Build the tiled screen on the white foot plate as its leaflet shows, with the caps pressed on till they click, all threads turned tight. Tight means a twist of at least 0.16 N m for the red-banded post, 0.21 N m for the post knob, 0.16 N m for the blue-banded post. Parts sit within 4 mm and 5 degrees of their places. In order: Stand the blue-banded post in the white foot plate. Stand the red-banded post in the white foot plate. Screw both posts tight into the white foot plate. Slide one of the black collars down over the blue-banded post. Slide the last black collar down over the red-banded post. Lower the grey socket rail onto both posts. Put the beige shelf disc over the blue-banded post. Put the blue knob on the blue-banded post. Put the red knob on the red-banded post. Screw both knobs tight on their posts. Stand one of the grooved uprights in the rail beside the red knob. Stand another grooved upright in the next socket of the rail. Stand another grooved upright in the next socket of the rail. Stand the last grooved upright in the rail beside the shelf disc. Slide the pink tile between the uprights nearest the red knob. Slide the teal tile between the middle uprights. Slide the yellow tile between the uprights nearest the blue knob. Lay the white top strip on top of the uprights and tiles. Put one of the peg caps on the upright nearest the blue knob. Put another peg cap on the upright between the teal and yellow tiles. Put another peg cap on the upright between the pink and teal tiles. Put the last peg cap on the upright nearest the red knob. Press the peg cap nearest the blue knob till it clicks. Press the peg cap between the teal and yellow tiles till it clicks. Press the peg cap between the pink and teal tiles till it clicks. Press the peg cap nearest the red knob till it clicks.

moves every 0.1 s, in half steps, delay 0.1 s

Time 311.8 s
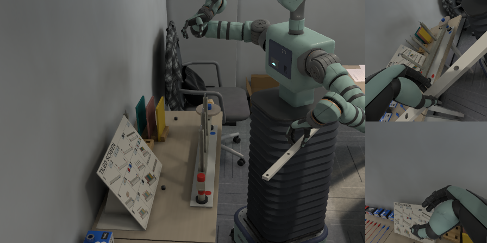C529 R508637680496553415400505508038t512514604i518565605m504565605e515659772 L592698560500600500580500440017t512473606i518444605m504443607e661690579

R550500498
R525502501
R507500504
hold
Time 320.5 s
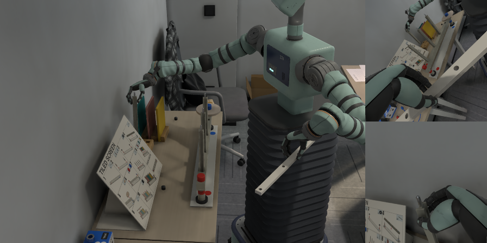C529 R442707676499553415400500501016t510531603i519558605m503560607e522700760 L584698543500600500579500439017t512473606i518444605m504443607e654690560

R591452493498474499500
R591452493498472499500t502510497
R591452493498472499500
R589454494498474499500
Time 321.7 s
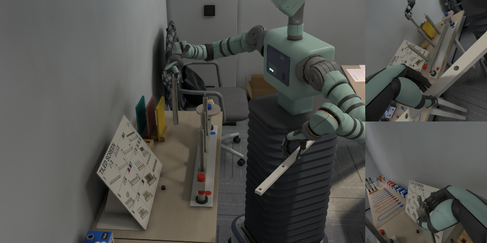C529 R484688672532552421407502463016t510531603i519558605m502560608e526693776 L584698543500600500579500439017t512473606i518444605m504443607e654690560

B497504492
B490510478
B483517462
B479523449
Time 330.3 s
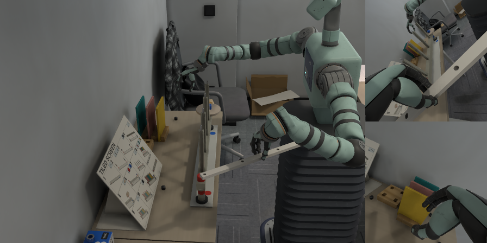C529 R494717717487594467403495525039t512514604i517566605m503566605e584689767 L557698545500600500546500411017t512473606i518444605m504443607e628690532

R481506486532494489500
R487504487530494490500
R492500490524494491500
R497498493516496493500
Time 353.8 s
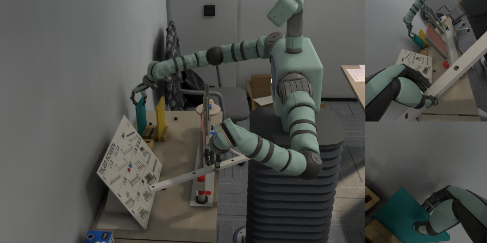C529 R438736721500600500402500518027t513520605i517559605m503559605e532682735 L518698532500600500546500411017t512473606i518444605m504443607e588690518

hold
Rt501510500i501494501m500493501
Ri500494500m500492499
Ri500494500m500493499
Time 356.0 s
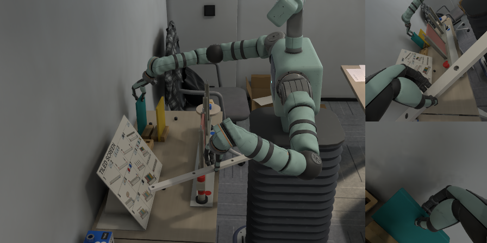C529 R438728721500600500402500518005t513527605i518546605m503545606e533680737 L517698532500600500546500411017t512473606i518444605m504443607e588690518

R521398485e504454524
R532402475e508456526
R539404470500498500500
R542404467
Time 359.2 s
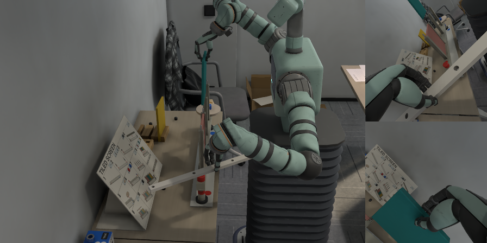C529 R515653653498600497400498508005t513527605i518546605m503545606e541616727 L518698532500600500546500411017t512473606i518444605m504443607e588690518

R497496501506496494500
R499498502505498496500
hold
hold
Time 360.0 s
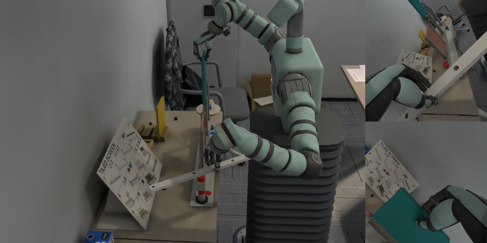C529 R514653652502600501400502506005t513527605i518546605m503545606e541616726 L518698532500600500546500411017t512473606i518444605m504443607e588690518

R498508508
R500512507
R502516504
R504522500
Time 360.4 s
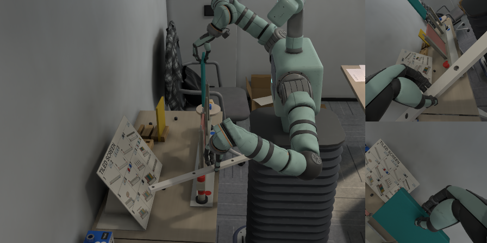C529 R513656653502600501400502506005t513527605i518546605m503545606e540617727 L517698532500600500546500411017t512473606i518444605m504443607e588690518

R506528499502500501500e487516494
R504530500502502501500e485518493
R504526500502502501500
R503516502
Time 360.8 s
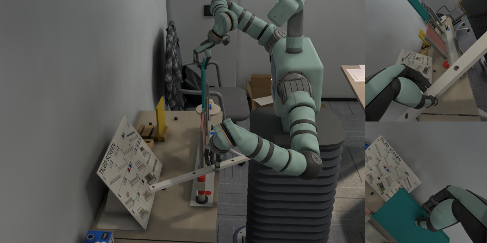C529 R514662653502600502400502507005t513527605i518546605m503545606e538620726 L518698532500600500546500411017t512473606i518444605m504443607e588690518

hold
hold
hold
R503518502
R503542502
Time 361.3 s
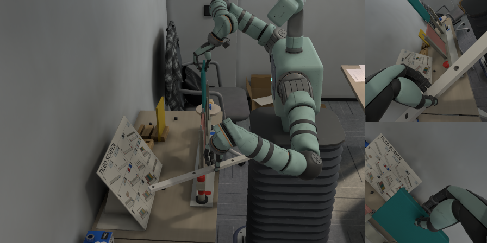C529 R514664653502600502400502507005t513527605i518546605m503545606e537621726 L517698532500600500546500411017t512473606i518444605m504443607e588690518

R502562501
R502576501e474550496
R502580504
R502582504
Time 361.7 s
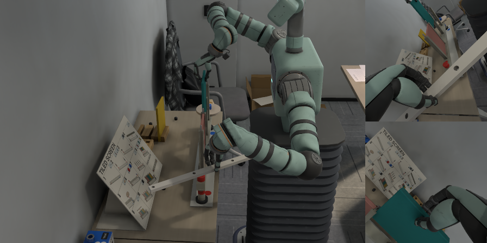C529 R514678652502600502400501507005t513527605i518546605m503545606e533629725 L518698532500600500546500411017t512473606i518444605m504443607e588690518

R503582502
R503580502e480558490
R503572502e483558494
R503562502e488554497
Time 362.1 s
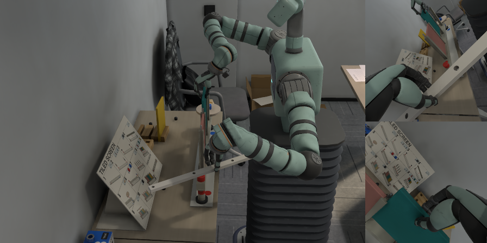C529 R513697653502600502400502507005t513527605i518546605m503545606e529640724 L518698532500600500546500411017t512473606i518444605m504443607e588690518

R503546502
R502528504
R503510502
R503502502
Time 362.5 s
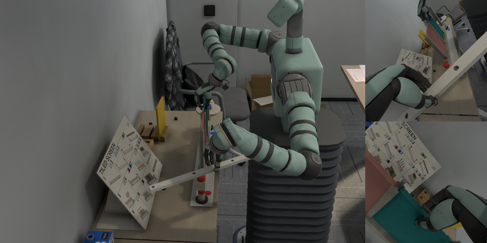C529 R514708653502600502400502507005t513527605i518546605m503545606e527649723 L517698532500600500546500411017t512473606i518444605m504443607e588690518

hold
hold
Rt499504499i499500500m500495498
Rt500501500i499500500m500498499
Rt500499500i500501500m500501500
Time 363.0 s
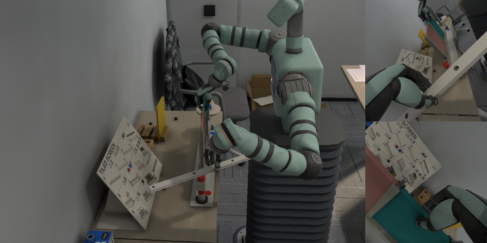C529 R514709653502600502400502507007t513526605i517546605m503545606e527650723 L517698532500600500546500411017t512473606i518444605m504443607e588690518

Rm500502500
Rt500499500i501502500m500502500
Rt500498500i500503500m500503500
Rt500495500i500506500m500507500
Rt500491499i500511500m500512499
Rt500493499i500511500m500511499
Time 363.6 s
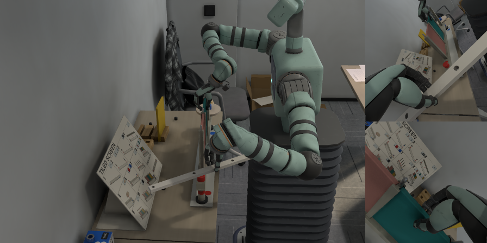C529 R514709653502600502400502507016t513522605i518551605m503551606e527650723 L518698532500600500546500411017t512473606i518444605m504443607e588690518

Rt500497499
hold
hold
R503494502
R502474501
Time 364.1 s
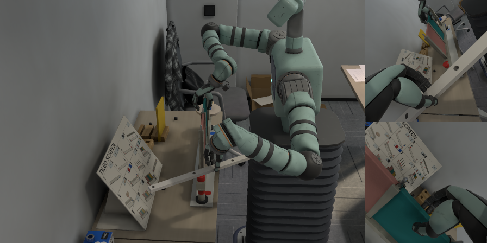C529 R514709653502600502400502507030t513518604i518561605m503560605e527650723 L518698532500600500546500411017t512473606i518444605m504443607e588690518

R501452503
R501438506
R497442512
R476472535500502500500
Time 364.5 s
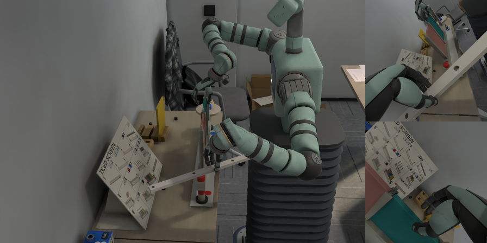C529 R513700653502600502400501507030t513518604i518561605m503561605e528643724 L517698532500600500546500411017t512473606i518444605m504443607e588690518

R455504562499504502500e510538560
R444524576499504502500e514558572
R441536581499504502500e519558568
R442536579499504502500
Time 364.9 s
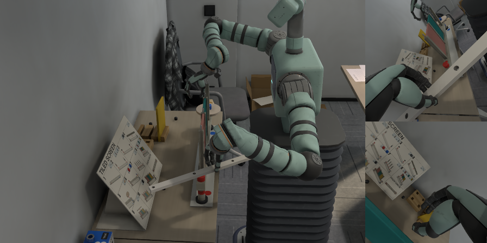C529 R504699664501600501400501509030t513518604i518561605m503561605e531648737 L518698532500600500546500411017t512473606i518444605m504443607e588690518

R443536578
R443536578499504502500
R443536578
R442536579501504503500
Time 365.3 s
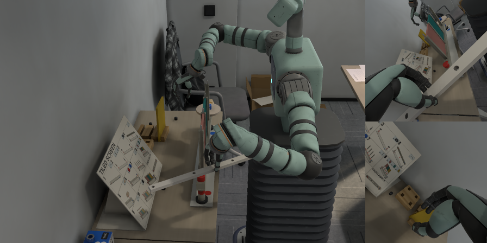C529 R490708681501600501401501512030t513518604i518561605m503561605e537659750 L518698532500600500546500411017t512473606i518444605m504443607e588690518

R441536581501504503500
R441536581499504502500
R441536576499504502500
R442534575499504502500
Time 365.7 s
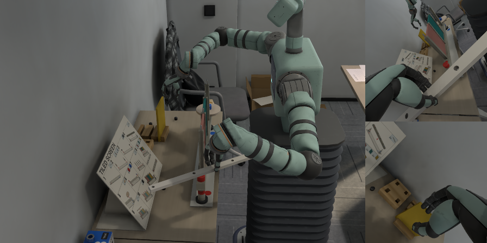C529 R477717699501600501401501514030t513518604i518561605m503561605e543666757 L517698532500600500546500411017t512473606i518444605m504443607e588690518

R446532572499504502500
R457526558498504503500
R470516540
R486506519501502503500
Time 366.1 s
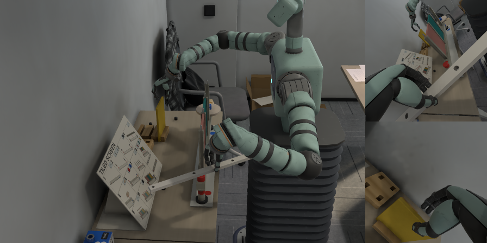C529 R465725714500600500401501517030t513518604i518561605m503561605e545671759 L517698532500600500546500411017t512473606i518444605m504443607e588690518

R497500505
hold
hold
hold
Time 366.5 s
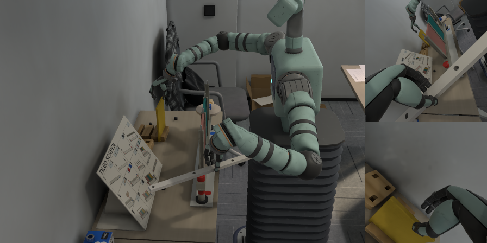C529 R462726717500600500402500518030t513518604i518561605m503561605e544672758 L518698532500600500546500411017t512473606i518444605m504443607e588690518

R503496502
R503508502t500503500i500498500m501499500
R502530501t501509499i500494499m501497499
R502542501t500503500i500498500m500499500
R503538499t500499500
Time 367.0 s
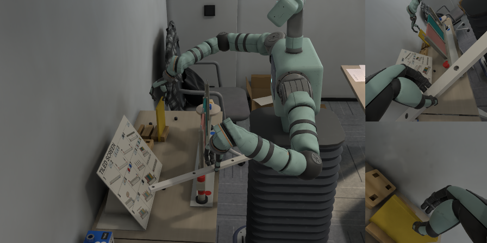C529 R462729717499600500402499518026t513521604i518559605m504560605e544674758 L518698532500600500546500411017t512473606i518444605m504443607e588690518

R503524502i500502500
R503510502
Ri500501500
hold
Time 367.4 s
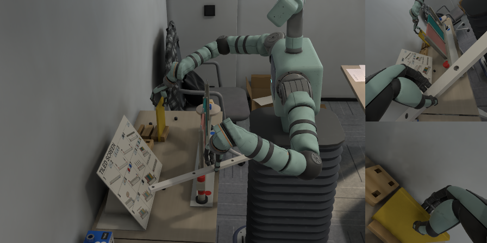C529 R462735717499600500402499518026t513520604i518559605m503559605e544677757 L517698532500600500546500411017t512473606i518444605m504443607e588690518

hold
Rt501510501i501494501m500493502
Rm500493502
Rt501510500i500494500m500493501
Ri500494500m500491498
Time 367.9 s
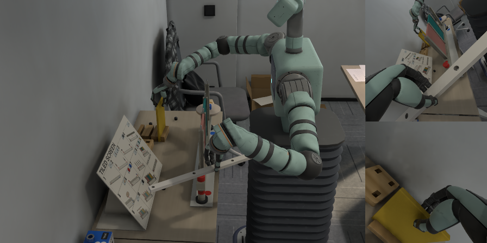C529 R462735716499600500402499518016t514526605i519555606m503555607e544677757 L517698532500600500546500411017t512473606i518444605m504443607e588690518

Ri499494500
Ri499493500m500493498
Rt499504499m501490497
Rt499507498i500493497m501491496
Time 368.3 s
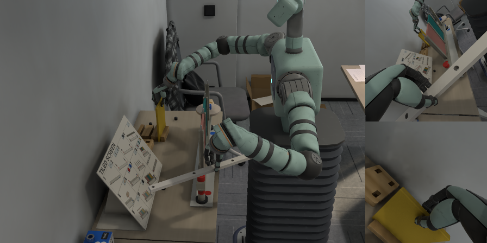C529 R462735716499600500402499518007t514529605i518549607m503549606e544677757 L517698532500600500546500411017t512473606i518444605m504443607e588690518

Rt499511497
Rt499514496i500495498
Rt499516495
hold
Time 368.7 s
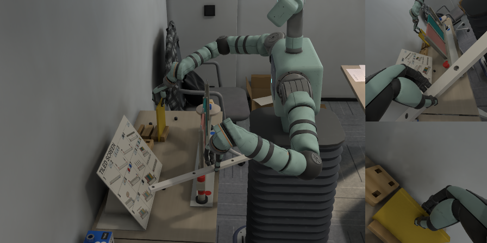C529 R462735716499600500402499518006t513528605i518547605m504546606e544677757 L517698532500600500546500411017t512473606i518444605m504443607e588690518

R503494502
R503474502
R503448502
R504422500e498452508
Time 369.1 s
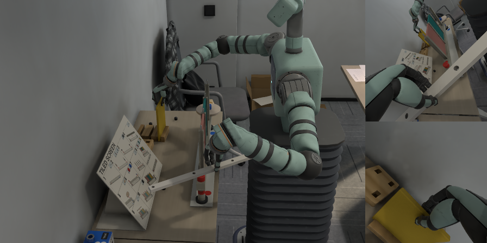C529 R462733716499600500402499518005t513529605i518548606m504547606e544676758 L517698532500600500546500411017t512473606i518444605m504443607e588690518

R508400498498502499500
R521394496498506499500
R535394493500510500500
R540396492500512500500
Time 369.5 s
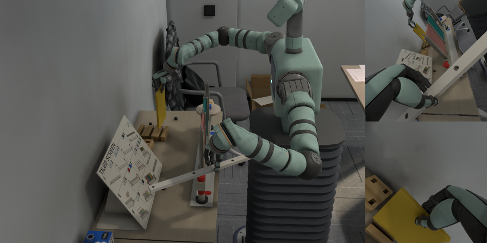C529 R464714716499600499402499520005t513530605i518548606m504547606e545665760 L517698532500600500546500411017t512473606i518444605m504443607e588690518

R541398490499514502500
R542396489497514501500
R544396490498514499500
R544396490500514500500
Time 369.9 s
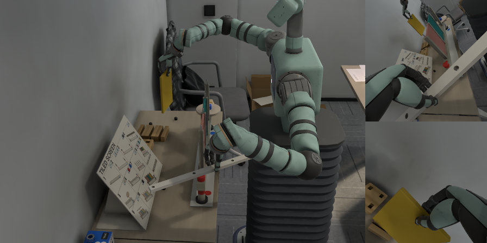C529 R473691713498600499405498530005t513530605i518548606m504547606e548652762 L518698532500600500546500411017t512473606i518444605m504443607e588690518

R542396489500514500500
R542396489498514499500
R542396489498512499500
R543398491499512502500
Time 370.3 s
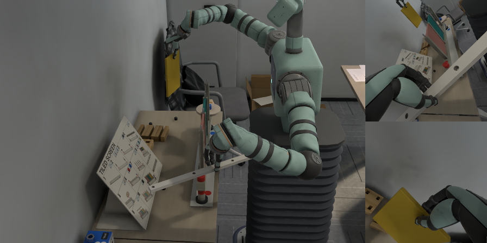C529 R481672711497600499408498539005t513530605i518548606m504547606e551637761 L517698532500600500546500411017t512473606i518444605m504443607e588690518

R540404492499514502500
R533422492498510499500
R524444496498506499500
R513470498500504500500
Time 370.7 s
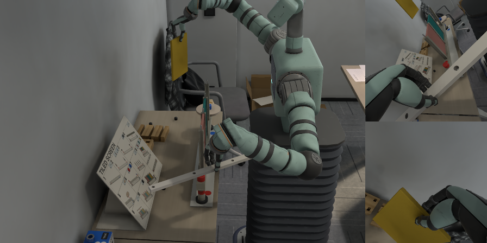C529 R490649708496600498412498548005t513530605i518548606m504547606e555625757 L518698532500600500546500411017t512473606i518444605m504443607e588690518

hold
R502496504
hold
hold
